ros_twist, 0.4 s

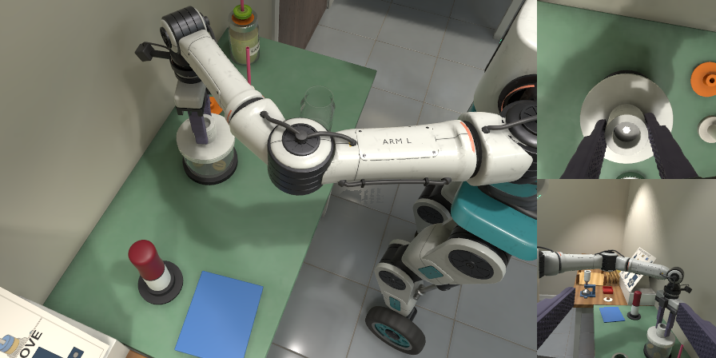R 371 -110 473, 0 99 -12, 100 0 -1, 128. L 574 343 131, 0 0 -100, 51 -86 0, 47. Base. Camera 125 742 897, 30 -42 -86, -82 -58 0

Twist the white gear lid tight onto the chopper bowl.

right_twist: {linear: {x: 0.000, y: 0.000, z: 0.000}, angular: {x: 0.00, y: 0.00, z: 0.00}}
right_gripper: {position: 0.128}
left_twist: {linear: {x: 0.001, y: -0.001, z: -0.010}, angular: {x: -0.03, y: -0.01, z: -1.66}}
left_gripper: {position: 0.037}
cmd_vel: {linear: {x: 0.000, y: 0.000}, angular: {z: 0.000}}
